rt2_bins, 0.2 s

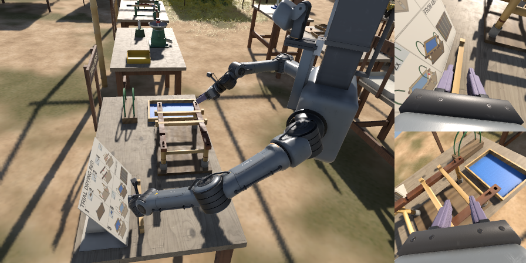R 613 -281 297, 72 6 -69, 6 -100 -3, 42. L 626 341 83, 46 -62 -63, -80 -60 0, 34. Base. Camera 87 1052 1079, 30 -76 -58, -91 -41 6

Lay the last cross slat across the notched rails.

0 128 128 128 128 128 128 141 133 123 114 128 128 128 163 128 128 128
